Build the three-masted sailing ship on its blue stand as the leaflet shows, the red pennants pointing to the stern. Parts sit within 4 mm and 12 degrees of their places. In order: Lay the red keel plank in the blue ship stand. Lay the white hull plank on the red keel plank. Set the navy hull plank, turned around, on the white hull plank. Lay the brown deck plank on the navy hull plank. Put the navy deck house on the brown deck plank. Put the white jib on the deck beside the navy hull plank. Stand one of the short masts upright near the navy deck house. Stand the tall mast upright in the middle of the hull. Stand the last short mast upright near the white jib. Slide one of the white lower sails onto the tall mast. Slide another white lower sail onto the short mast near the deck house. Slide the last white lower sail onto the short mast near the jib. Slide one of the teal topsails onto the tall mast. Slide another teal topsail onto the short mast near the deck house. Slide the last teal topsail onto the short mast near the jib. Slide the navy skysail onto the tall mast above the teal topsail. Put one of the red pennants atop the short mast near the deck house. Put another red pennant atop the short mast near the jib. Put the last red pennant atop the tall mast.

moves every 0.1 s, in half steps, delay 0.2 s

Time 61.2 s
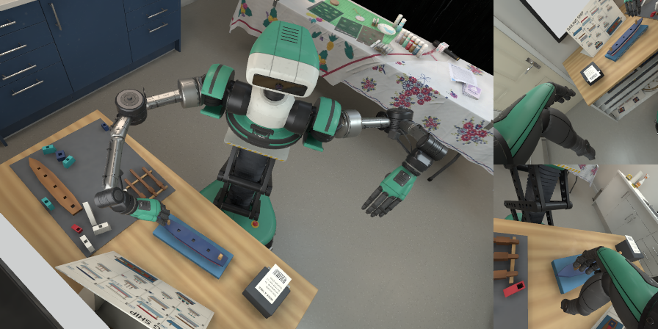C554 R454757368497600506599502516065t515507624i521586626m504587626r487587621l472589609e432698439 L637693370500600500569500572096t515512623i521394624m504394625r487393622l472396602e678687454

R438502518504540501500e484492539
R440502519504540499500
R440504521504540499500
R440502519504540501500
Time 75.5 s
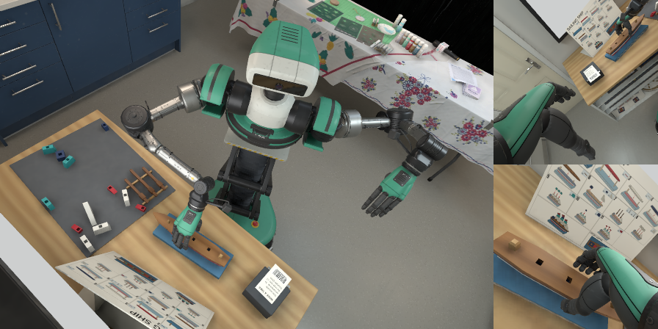C554 R495766353506600495451498413064t515507624i521586626m504586626r488587621l473587609e438710432 L637694370500600500569500572096t515512623i521394624m504394625r487393622l472396602e678687454

R500464500l500501500
R500474500
hold
hold
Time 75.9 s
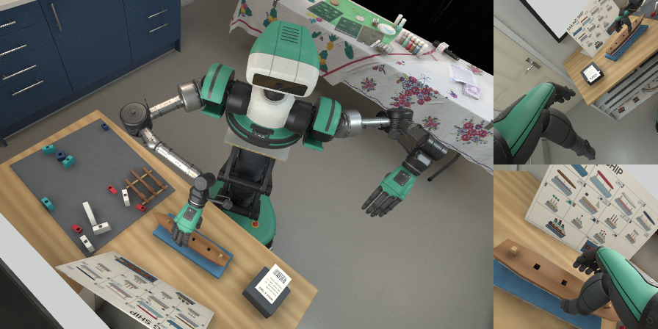C554 R495760353506600495451498413064t515507624i521586626m504586626r488586621l473589609e437707431 L637693371500600500569500572096t515512623i521394624m504394625r487393622l472396602e678687454

hold
Ri500501500
Rt500496501i501506501m501503500r500493499l500498501
Rt500489500i502513500m501510500r500473490l502481501
Rt500484499i502514500m502516500r502456466l506457487
Rt500485498i502513498m502516499r502464451l507454463
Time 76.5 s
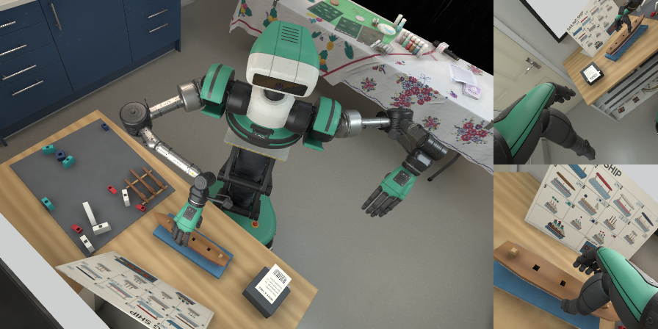C554 R495759353506600495451498413066t515506625i521588626m504587626r488585621l473588609e437707432 L637694370500600500569500572096t515512623i521394624m504394625r487393622l472396602e678687454

Rr502484459l503474453
R500498500r501498479l501494469
Rm500502500l500502485
Rl500501496
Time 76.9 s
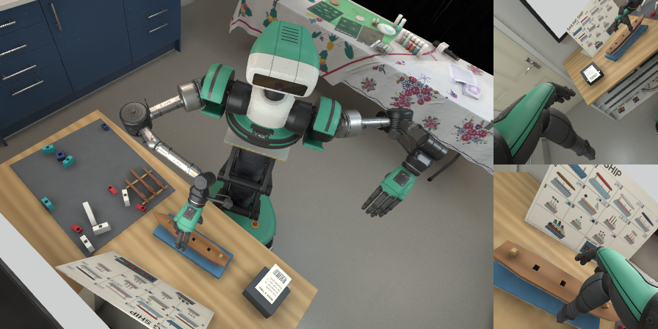C554 R495759353506600495451498413096t515488623i524605624m506605625r490540570l479537568e437707432 L637694370500600500569500572096t515512623i521394624m504394625r487393622l472396602e678687454

R490494506t500505501i500492501m500493500l500500497
R472484516502504500500t500511501i500489501m500487500l500500499
R446482530502508500500t500512501i500487500m500487500
R421490545500510500500t500513500i500489500m500487500
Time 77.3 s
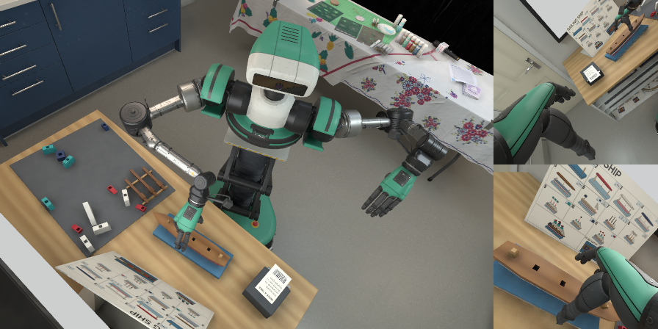C554 R493759354506600495451498413095t515491624i524600625m506602625r490540567l478539560e436706434 L637694370500600500569500572096t515512623i521394624m504394625r487393622l472396602e678687454

R405500556500510500500t500513500i500488500m500488500
R400504558502510500500t500513500i500488500m500488500
R398506558502510500500t500513500i500488500m500488500
R398508558502512500500t500504500i500499500m500498500r500500499
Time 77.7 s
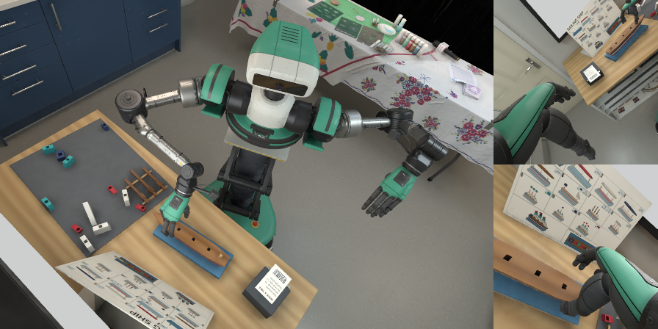C554 R480757362505600495446499416066t515506624i524586625m506587625r490540567l478539560e430704446 L637694370500600500569500572096t515512623i521394624m504394625r487393622l472396602e678687454

R398510558502512500500t501515498i499493499m500493499r500501498l501500498
R400508558501512502500t500501500i500497500m500497500r500501500l501500500
R400508558501510502500t500501500i500499500m500499500
R398506558502510500500t501512498i500493499m500493499r500500499l500500499
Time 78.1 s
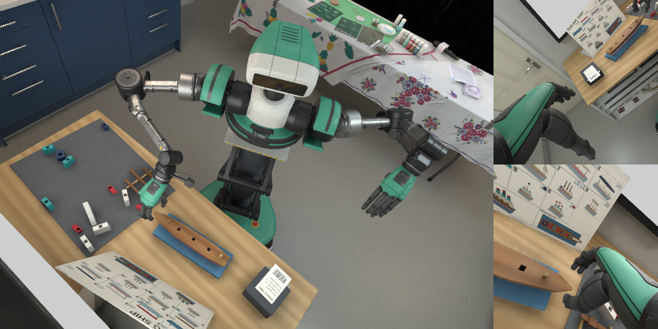C554 R459758374505600496439499421045t515518624i524577625m506578625r490540566l479539559e426700468 L637694370500600500569500572096t515512623i521394624m504394625r487393622l472396602e678687454

R398508558502512500500t500500501i500499500m500499500r500499500l499500500
R398508556502512500500t500506499i500496499m500496499r500500499l500500499e517480576
R398508558501512502500t499493501i500504501m500503501r500500501l500500501e521486569
R398506558501512502500
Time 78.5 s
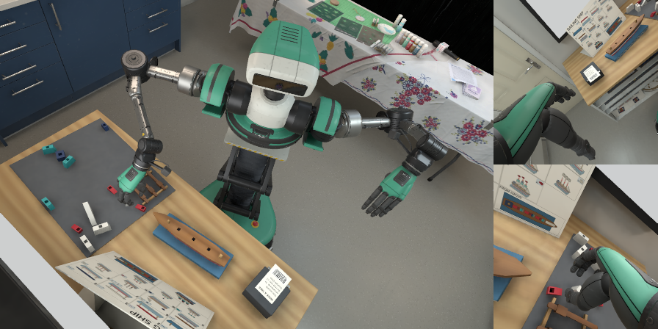C554 R438760386503600497433500426030t516527623i524571625m506571624r490540565l479539559e428693487 L637693371500600500569500572096t515512623i521394624m504394625r487393622l472396602e678687454

R398508558501512502500
R398510558502512500500
R398508558500510500500
R398506558500510502500
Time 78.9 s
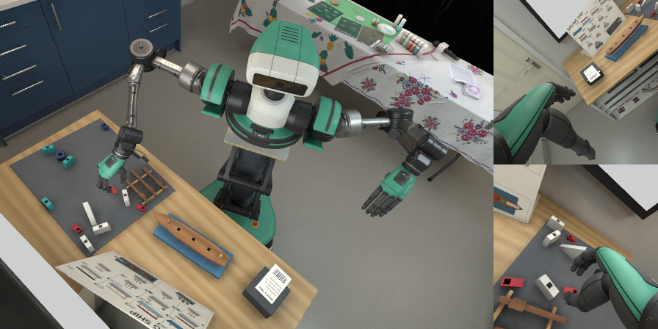C554 R417762398502600498427500431039t515520624i524574626m506574625r490540566l479539560e432690499 L637693371500600500569500572096t515512623i521394624m504394625r487393622l472396602e678687454

R398506558501512502500
R398508558501512502500e507500512
R398508556502512500500e504500507
R398508558501512502500e501502502
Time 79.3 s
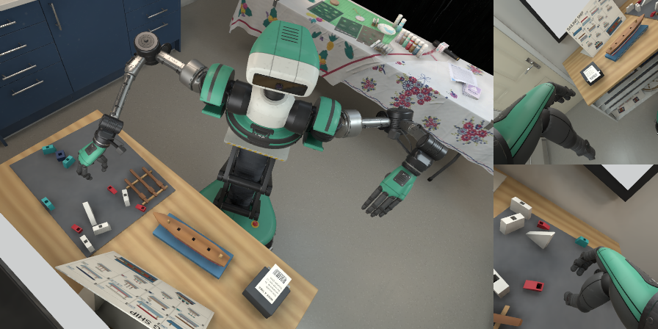C554 R396763410502600498422500437040t515520624i524575626m506574625r490540566l479539560e435687505 L637694371500600500569500572096t515512623i521394624m504394625r487393622l472396602e678687454

R398508558501512502500e499502498
R398506558501512502500e496506493
R401510555501510502500
R407516554501510502500
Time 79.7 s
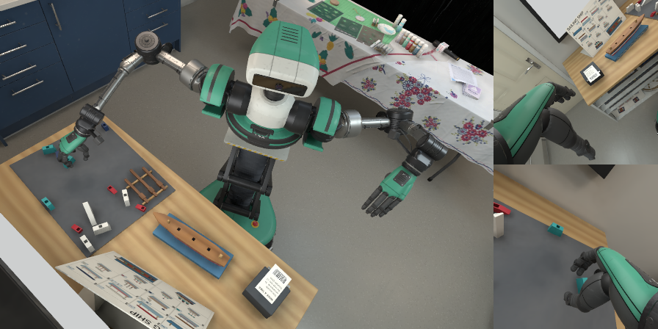C554 R375765423501600499417500444040t515520624i524575626m506574625r490540566l479539560e436688506 L637693370500600500569500572096t515512623i521394624m504394625r487393622l472396602e678687454

R424524544501510502500
R450528529
R474526514500504502500
hold
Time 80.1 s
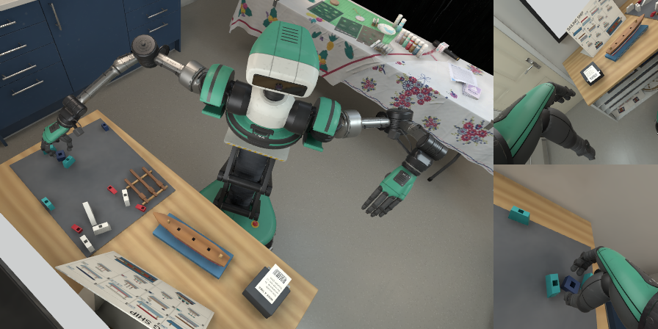C554 R357768433500600500414500450040t515520624i524575626m506574625r490540566l479539560e433689502 L637693371500600500569500572096t515512623i521394624m504394625r487393622l472396602e678688454

hold
hold
hold
R500516500502502499500
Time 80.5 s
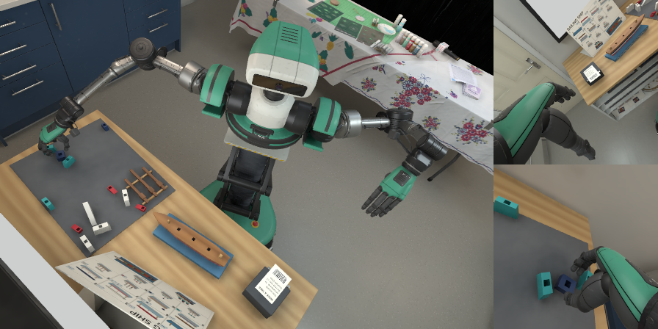C554 R353772435500600500413500451040t515520624i524575626m506574625r490540566l479539560e432690500 L637693371500600500569500572096t515512623i521394624m504394625r487393622l472396602e678688454

R500532498504504499500
R500540498
R500534500
R500520500
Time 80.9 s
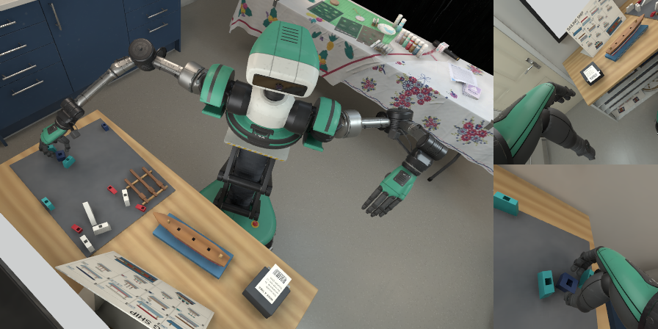C554 R353776435500600502412501453040t515520624i524575626m506574625r490540566l479539560e431691497 L637693371500600500569500572096t515512623i521394624m504394625r487393622l472396602e678688454

hold
R500500500
hold
Rt500504500i500496500m500497500
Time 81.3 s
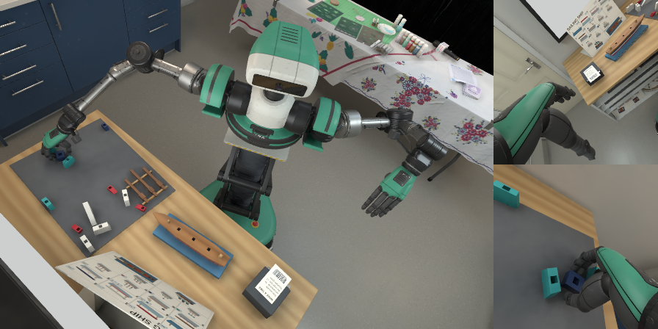C554 R353780435500600502412501453040t515520624i524575626m506574625r490540566l479539560e431692496 L637693371500600500569500572096t515512623i521394624m504394625r487393622l472396602e678688454

Rt500506500i500494500m500495500
Ri500494500m500495500
Rt500505500i500494500m500495500
Rt500504500i500494500m500495500
Rt500499500i500499500m500495500
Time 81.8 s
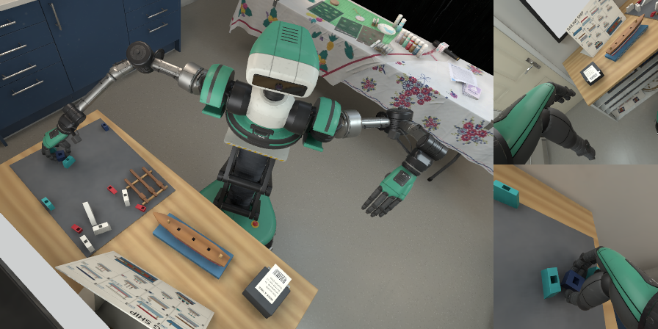C554 R353780435500600502412501453029t515525624i524569626m506569625r490540566l479539560e431692496 L637693371500600500569500572096t515512623i521394624m504394625r487393622l472396602e678688454

Rt501505499i500497499m500498499l500500499
Rt501512497i499495498m500497498r500500497l500500498
R500498500t501517496i499493498m500496498l501500497
R500486500m500495498r500500497
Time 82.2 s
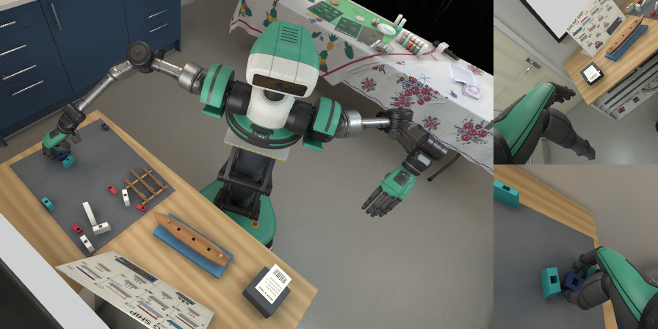C554 R353780435500600502412501453028t515524625i524567626m506566626r490540566l479539560e431692496 L637694371500600500569500572096t515512623i521394624m504394625r487393622l472396602e678688454

R500474500i499492498m500493498r500500497l501501497
R500468500
R502472500r500500497l500500498
R500482500t502515496r499500497l500500498
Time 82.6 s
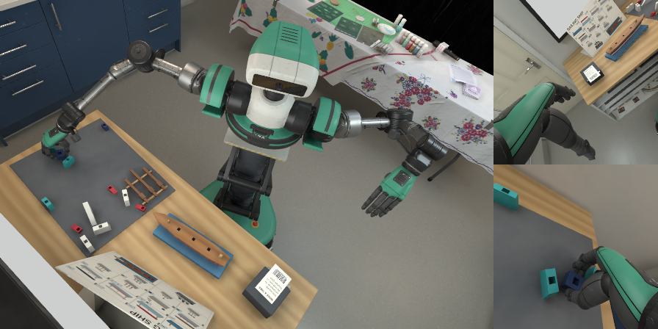C554 R353776435500600502412501453025t515527624i524566626m507567625r491540562l479540556e431691498 L637693370500600500569500572096t515512623i521394624m504394625r487393622l472396602e678688454

hold
R500500500r500501497l500501498
hold
R502496500
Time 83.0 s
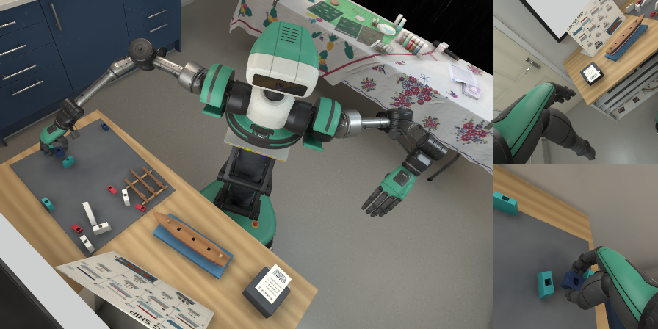C554 R353773435500600502412501453025t515527624i524566626m507567625r490540558l479540553e432690498 L637694371500600500569500572096t515512623i521394624m504394625r487393622l472396602e678688454

R507476496r499501499l500501499
R519456488500496500500
R547448474500494500500
R573452460500492498500r500502499e517492533
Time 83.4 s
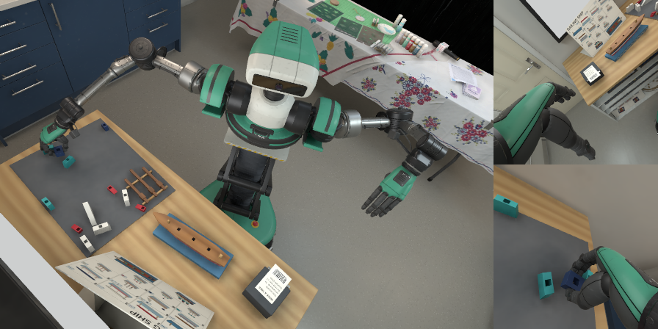C554 R354771435500600502412501453025t515527624i524566626m507567625r490541557l478541552e432690499 L637693371500600500569500572096t515512623i521394624m504394625r487393622l472396602e678688454

R592466448500490498500
R600480442499490498500
R605492441499490498500
R604492442500492500500
